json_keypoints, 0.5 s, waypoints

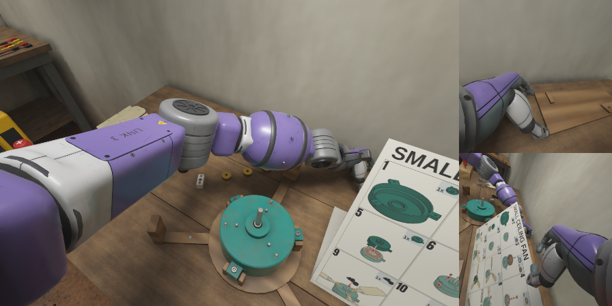R 463 -332 322, 0 0 -100, 61 79 0, 16, tips 17 25 106, 17 69 108, 6 44 74, -10 40 66. L 647 -88 13, -1 -68 -73, -100 2 0, 54, tips 15 0 124, 15 -94 125, 6 -44 74, -10 -40 66. Base. Head 32 47. Camera 161 43 489, 58 36 -73, 53 -85 0
{"right": {"points": [462.2, -331.8, 441.6, 451.7, -345.8, 321.5, 473.5, -317.4, 321.6], "thumb": [16.7, 25.3, 106.2], "index": [17.3, 68.7, 107.9], "middle": [6.3, 43.5, 74.0], "ring": [-9.9, 40.5, 66.0]}, "left": {"points": [648.8, -6.5, 101.1, 610.0, -87.3, 13.2, 684.0, -89.0, 13.2], "thumb": [14.8, 0.3, 123.7], "index": [14.8, -93.9, 124.8], "middle": [6.3, -43.6, 74.2], "ring": [-10.1, -40.2, 66.1]}, "base": [0.0, 0.0, 0.000], "head": [0.564, 0.819]}

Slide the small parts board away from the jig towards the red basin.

{"right": {"points": [462.4, -332.0, 441.6, 451.8, -346.1, 321.6, 473.8, -317.5, 321.7], "thumb": [16.6, 25.3, 106.1], "index": [17.3, 68.6, 107.9], "middle": [6.3, 43.1, 73.6], "ring": [-9.9, 40.5, 66.1]}, "left": {"points": [644.4, -52.4, 97.4, 608.9, -136.6, 12.8, 675.4, -138.7, 13.1], "thumb": [15.0, -5.4, 124.7], "index": [14.6, -89.0, 125.6], "middle": [6.3, -43.6, 74.3], "ring": [-10.0, -40.2, 66.2]}}
